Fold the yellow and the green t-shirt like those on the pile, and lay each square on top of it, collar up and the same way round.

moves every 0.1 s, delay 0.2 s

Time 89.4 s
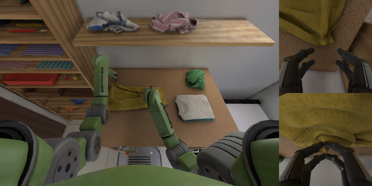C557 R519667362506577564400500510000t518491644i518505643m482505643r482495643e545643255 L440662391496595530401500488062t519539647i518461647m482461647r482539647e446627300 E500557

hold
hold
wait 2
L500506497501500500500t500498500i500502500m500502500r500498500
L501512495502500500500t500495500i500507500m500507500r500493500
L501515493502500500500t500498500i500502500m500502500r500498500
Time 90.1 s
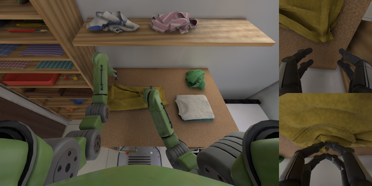C557 R519667362506577564400500510000t518491644i518505643m482505643r482495643e545643255 L440661392496595530401500488070t519543647i518457647m482457647r482543647e446627300 E500557

L501515493502500500500t500496500i500505500m500505500r500495500
L501515494502500500500t500488498i500516497m500516497r500484497
L501514494503500501500t500499500i500501500m500501500r500499500
L501511496t500501500i500498500m500498500r500502500
L500508497i500494501m500494501r500506501
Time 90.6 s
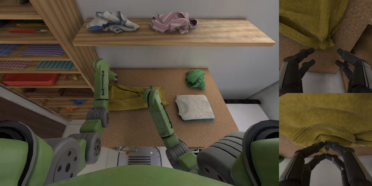C557 R519667362506577564400500510000t518491644i518505643m482505643r482495643e545643255 L440669390496594533401500488048t519533646i518469645m482469646r482531645e447632294 E500557

L500506499
L500506499
hold
hold
Lt500498500i500503500m500502500r500498500
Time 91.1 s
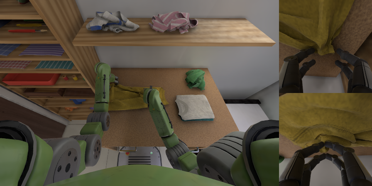C557 R519667362506577564400500510000t518491644i518505643m482505643r482495643e545643255 L440673389496594534401500488056t519536646i518464646m482464646r482536646e447633293 E500557

Lt500497500i500504500m500505500r500496500
Lt500492499i500512498m500513498r500487498
Lt500499500i500502500m500502500r500498500
Lt500494500i500508499m500508499r500492499
Lt500494499i500507499m500506499r500494499
Lt500493499i500509498m500509498r500491498
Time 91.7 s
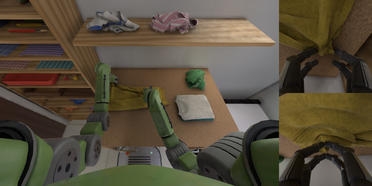C557 R519667362506577564400500510000t518491644i518505643m482505643r482495643e545643255 L440673389496594534401500488044t519531646i518471646m482472646r482528646e447633293 E500557

Lt500490498i500514497m500513497r500487497
Lt500491499
Lr500493499
Li500502501m500502501r500498501
Lt500499501i500499502m500499502r500501502
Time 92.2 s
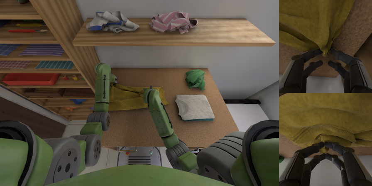C557 R519667362506577564400500510000t518491644i518505643m482505643r482495643e545643255 L440673389496594534401500488014t519517644i518487643m482487643r482513643e447633293 E500557

Lt500500501i500498502m500498502
Lr500502501
Lt500499500i500501500m500501500r500499500
Lt500496499i500505499m500505499r500495499
Lt500494499i500508498m500508498r500492498
Lt500488496i500516494m500516494r500484494
Lt500484493i500523489m500522489r500478489
Lt500485493i500521489m500520489r500480490
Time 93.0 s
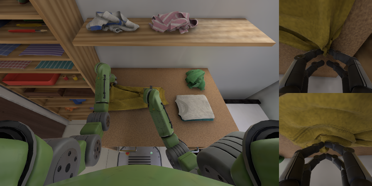C557 R519667362506577564400500510000t518491644i518505643m482505643r482495643e545643255 L440673389496594534401500488002t519510644i518492643m482494643r482507643e447633293 E500557

Lt500483492i500523487m500522488r500478488
Lt500481491i500525485m500524486r500477486
Lt500481490i500526484m500525485r500476485
Lt500480490i500528484r500475485
Lt500480489m500526484
Li500528483r500474484
Li500529483
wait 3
L500497499
L500495499
L500493500
L500492500t500479489
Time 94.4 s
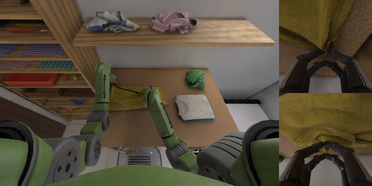C557 R519667362506577564400500510000t518491644i518505643m482505643r482495643e545643255 L440673389496594534401500488000t519509644i518493644m482495643r482505643e447633293 E500557

L501492499
L501493499
L501494499i500529482
Lm500527484r500473484
hold
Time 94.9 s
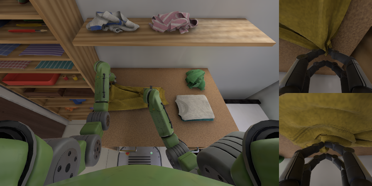C557 R519667362506577564400500510000t518491644i518505643m482505643r482495643e545643255 L440670389496594534401500488000t519510645i518494644m482495643r482505643e447632293 E500557

Lt499478488m500527483
Lr500473483
L501496498501500500500
L500494496502500500500
Re500499501 L500494496502500500500e500506497
L500494496502500500500
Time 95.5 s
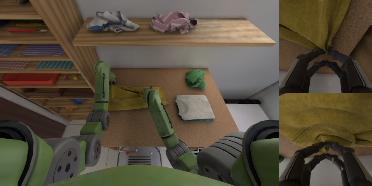C557 R519667362506577564400500510000t518491644i518505643m482505643r482495643e545643255 L440669388496593536401500488000t519510645i518494644m482495643r482505643e447633292 E500557

L501493496502500500500m500528482
L501493496502500500500
Lt500477487
hold
L501497498
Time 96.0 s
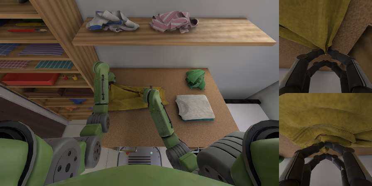C557 R519667362506577564400500510000t518491644i518505643m482505643r482495643e546643255 L440667388496592539401500488000t519510645i518494644m482495643r482505643e447634290 E500557

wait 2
L501495498
L501492498
L501491498
L501491498
L501493498
L501493498
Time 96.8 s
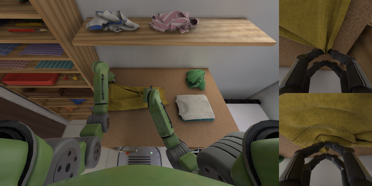C557 R519667362506577564400500510000t518491644i518505643m482505643r482495643e546643255 L440665387496592539401500488000t519510645i518494644m482495643r482505643e447634290 E500557

hold
hold
L501495497
hold
L501495498
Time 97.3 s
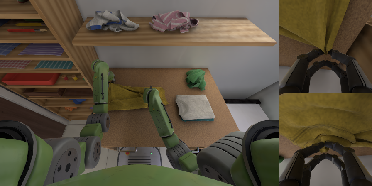C557 R519667361506577564400500510000t518491644i518505643m482505643r482495643e546643254 L440664387496592539401500488000t519510645i518494644m482495643r482505643e447634290 E500557

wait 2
L501493498
L501490498
L502489498
L502489498i500529481
Lr500472482
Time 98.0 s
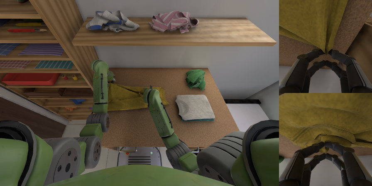C557 R519667361506577564400500510000t518491644i518505643m482505643r482495643e546643254 L439663387496592539401500488000t519510646i518495644m482495643r482505643e447633291 E500557

hold
Lt499475486
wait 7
L502491497501500500500
L502489497502500501500
L502488497502500501500
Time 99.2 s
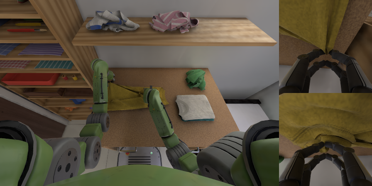C557 R519667361506577564400500510000t518491644i518505643m482505643r482495643e546643254 L440662387496592539401500488000t519511646i518496644m482495643r482505643e447633290 E500557

L502488498502500500500
L502488498503500500500
L502487497m500529482
hold
hold
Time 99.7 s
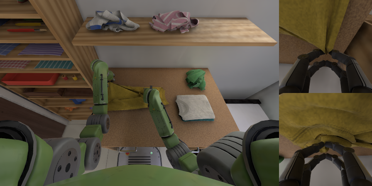C557 R519667361506577564400500510000t518491644i518505643m482505643r482495643e546643254 L440660387495590543401500488000t519510646i518496644m482495643r482505643e448634288 E500557

Lr500471482
hold
hold
Lt500475486m500529481
L501493498
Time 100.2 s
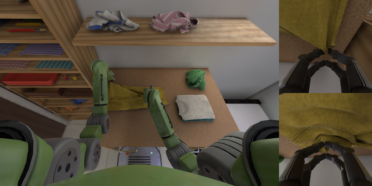C557 R519667361506577564400500510000t518491644i518505643m482505643r482495643e546643254 L440660387495590543401500488000t519510646i518496644m482495644r482505644e447634289 E500557

hold
L501491498
L501489498i500528481
L501488498
L502487498
Lt499474485
Lm500530481
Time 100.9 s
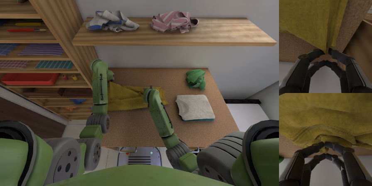C557 R519667361506577564400500510000t518491644i518505643m482505643r482495643e546643254 L440659387495590543401500488000t519511647i518497644m482495644r482505644e448634289 E500557

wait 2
Lr500470481
L501488498
L501486498
L502485497
L502484497i500528481m500530480
L502484497
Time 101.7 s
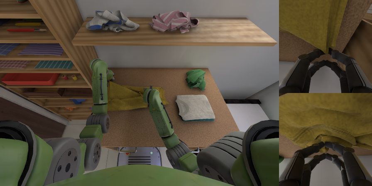C557 R519667361506577564400500510000t518491644i518505643m482505643r482495643e546643253 L440658386495590543401500488000t519511647i518497644m482495644r482505644e448633289 E500557

L502484498
Lt499472484
hold
Li500528480m500531480
Lr500469480
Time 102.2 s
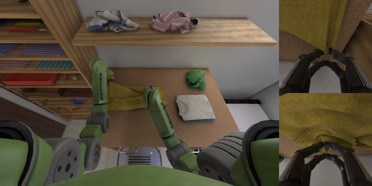C557 R519667361506577564400500510000t518491644i518505643m482505643r482495643e546643253 L440658386495590543401500488000t519510647i518497645m482495644r482505644e448633289 E500557

Li500530479
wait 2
L502485497
L502483497
L502482498t500473484
L502481498
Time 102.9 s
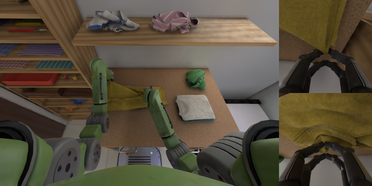C557 R519667361506577564400500510000t518491644i518505643m482505643r482495643e546643253 L440657386495590543401500488000t519510647i518496645m482495644r482505644e448633289 E500557

Li500532477
L503483497501500500500i500533476m500532479
hold
hold
hold
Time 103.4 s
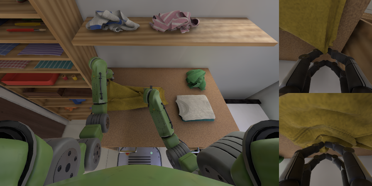C557 R519667361506577564400500510000t518491644i518505643m482505643r482495643e546643253 L440656386495590543401500488000t519510647i518495647m482495645r482505644e448633288 E500557

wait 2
L502488499
L502493501
L502497501
L502501501
L501504502
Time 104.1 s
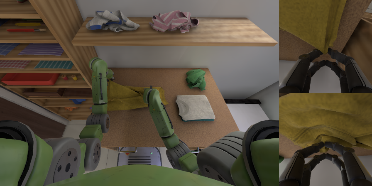C557 R519667361506577564400500510000t518491644i518505643m482505643r482495643e546643254 L440658387495590543401500488000t519509647i518495647m482496645r482505644e447633289 E500557

L500506503
L500509503
L500510503
L500511503i500533477
L500511503
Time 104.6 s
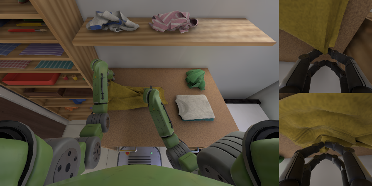C557 R519667362506577564400500510000t518491644i518505643m482505643r482495643e545643255 L439662390495590543401500488000t518508646i518495646m482496645r482505644e447634291 E500557

L500511504
L500511505
L499512506
L499511505
R500499499
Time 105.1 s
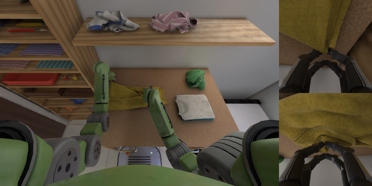C557 R519667362506577564400500510000t518491644i518505643m482505643r482495643e545643255 L439668393495590543401500488000t518508646i518494646m482496645r482505644e447634292 E500557

L500500500
hold
hold
L500499499
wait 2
L500499501
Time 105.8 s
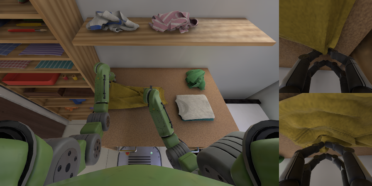C557 R519667362506577564400500510000t518491644i518505643m482505643r482495643e545643255 L439671394495590543401500488000t518508646i518494646m482496645r482505644e447634292 E500557

L500499504
L499500505
L499500505
L499500505
L500499505
hold
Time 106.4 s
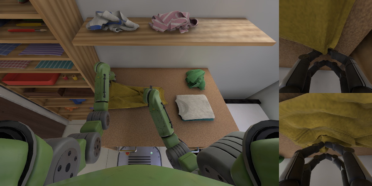C557 R519667362506577564400500510000t518491644i518505643m482505643r482495643e545643255 L438671397495590543401500488000t518508646i518494646m482496645r482505644e446633295 E500557

hold
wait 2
L500499500
L499499500
hold
L500498499
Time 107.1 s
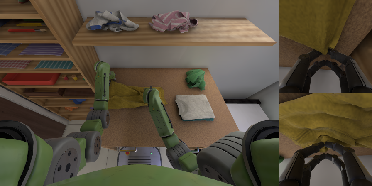C557 R519667362506577564400500510000t518491644i518505643m482505643r482495643e545643255 L438671398495590543401500488000t518508646i518494646m482496645r482505644e446632296 E500557

hold
hold
L500499501
L499499504
L499499505
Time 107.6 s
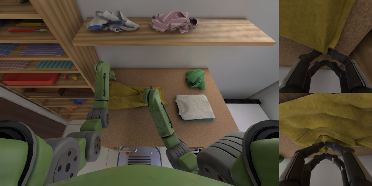C557 R519667362506577564400500510000t518491644i518505643m482505643r482495643e545643255 L438671398495590543401500488000t518508646i518494646m482496645r482505644e446632296 E500557

L499500505
L499500505
L499499505
hold
L500499500
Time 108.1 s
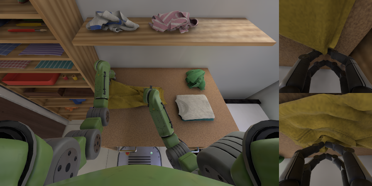C557 R519667362506577564400500510000t518491644i518505643m482505643r482495643e545643255 L438671401495590543401500488000t518508646i518494646m482496645r482505644e446630299 E500557

hold
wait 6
L500499502
L500499504
L499499505
L499499505
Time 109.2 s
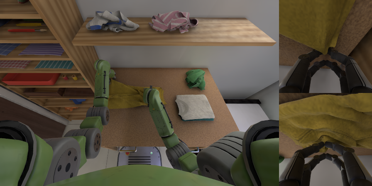C557 R519667362506577564400500510000t518491644i518505643m482505643r482495643e545643255 L438671402495590543401500488000t518508646i518494646m482496645r482505644e446629300 E500557

L499499505
L500499505
L500499503
hold
hold
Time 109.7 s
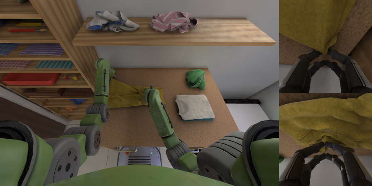C557 R519667362506577564400500510000t518491644i518505643m482505643r482495643e545643255 L437671405495590543401500488000t519508646i518494646m482496645r482505644e446628302 E500557

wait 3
Rt500516492i500479488m500479488r500521488
Rt500513495i500483492m500484492r500516492
Rt500511495i500485493m500486493r500514493
Rt500504498i500495498m500495498r500504498
Rt500496501i500506502m500506502r500493502
Rt500493502i500510503m500510503r500490503
Rt501493502i500510503r500491502
hold
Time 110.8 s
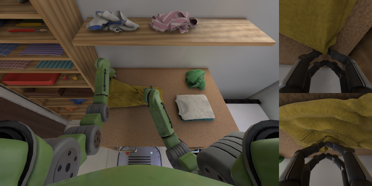C557 R519667362506577564400500510007t518487646i518511645m482510645r482490645e545643255 L437671405495590543401500488000t519508646i518494646m482496645r482505644e446628302 E500557

Rt500495500i500506500m500506500r500494500
Ri500504500m500505500r500495500
hold
hold
Rt500496500i500505500m500505500r500495500
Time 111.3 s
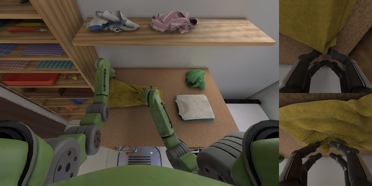C557 R519667362506577564400500510023t518480646i518519647m482519646r482480646e545643255 L437671405495590543401500488000t519508646i518494646m482496645r482505644e446628302 E500557

hold
hold
hold
Rt500496500i500504500m500505500r500496500
Rt500496500i500504500
hold
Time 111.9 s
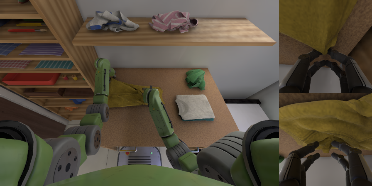C557 R519667362506577564400500510032t518476646i518524647m482524646r482476646e545643255 L437671405495590543401500488000t519508646i518494646m482496645r482505644e446628302 E500557

Rm500501500
R500497498t500498500i500502500m500501500r500498500
R501493496499500501500m500501500
R501489495497500501500t500498500i500503500m500502500r500497500
R501488494496500500500i500502500m500502500r500498500
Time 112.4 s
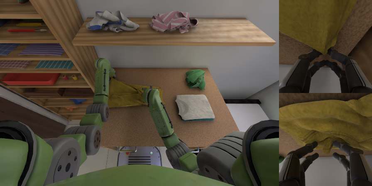C557 R519666361506577564400500510041t518471647i518528647m482528647r482472646e545642255 L437671405495590543401500488000t519508646i518494646m482496645r482505644e446628302 E500557

R501488494496500500500t500498500i500502500m500503500r500497500
R501489494497500500500t500498500r500498500
R501489495497501500500t500497500i500503500m500503500r500498500
R501489495496501500500i500502500
R502488497495498500500t500498500i500503500m500503500r500497500
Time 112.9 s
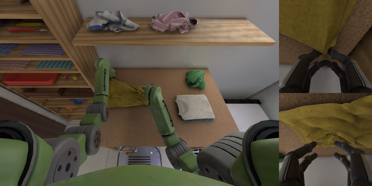C557 R519660358506581559401500510047t518468647i518531647m482532647r482468646e544641257 L437671405495590543401500488000t519508646i518494646m482496645r482505644e446628302 E500557

R503488500492494500500m500502500r500498500
R504489503490491500500t500497500i500503500m500502500r500497500
R503489504490490500500t500498500m500502500
R503488503490490499500t500497500i500503500m500503500r500497500
R503488503489490499500i500502500m500502500
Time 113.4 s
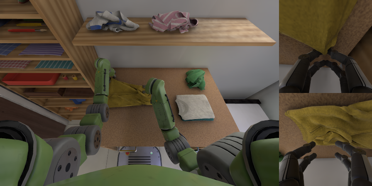C557 R520655358501587548400501501053t518465646i518535647m482534646r482466646e542636265 L437671405495590543401500488000t519508646i518494646m482496645r482505644e446628302 E500557

R504488503489490499500t500498500i500502500m500503500r500497500
R504489503490490500500i500502500m500502500
R502491502492492500500t500499500
R501495501
hold
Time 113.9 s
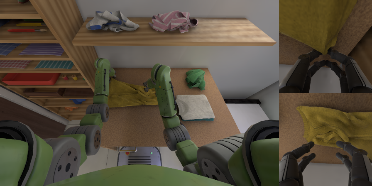C557 R521649360494595531402500482059t518463646i518537647m482538646r482462646e541627276 L437671405495590543401500488000t519508646i518494646m482496645r482505644e446628302 E500557

L500499499
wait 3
R500500500
R499501501
hold
hold
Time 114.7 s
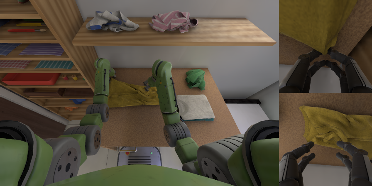C557 R521649360494596529402500481059t518462646i518538647m482538646r482462646e541627277 L437671405495590543401500488000t519508646i518494646m482496645r482505644e446628302 E500557

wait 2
R501499499 L504497496
L508495493499500500500
L509495492498500500500
L509495492498500500500
L509495492498500500500
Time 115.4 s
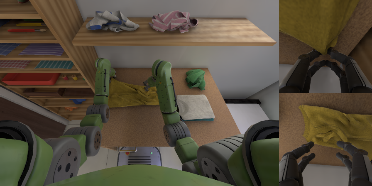C557 R521649360494596529402500481059t518462646i518538647m482538646r482462646e541627277 L439670403495590542401500488000t519508646i518494646m482496645r482505644e447628301 E500557

L510496491
L510496491498500500500
L509495491498500500500
L509496492497500500500
L509498491496500499500
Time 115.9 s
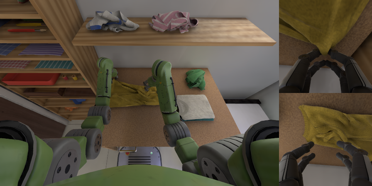C557 R521649360494596529402500481059t518462646i518538647m482538646r482462646e541627277 L444668399495592540401500488000t519508646i518495646m482496645r482505644e449629299 E500557

L509497492495500499500
L509497491495500499500
L509497492496500500500
L509497492496500499500
L507497495
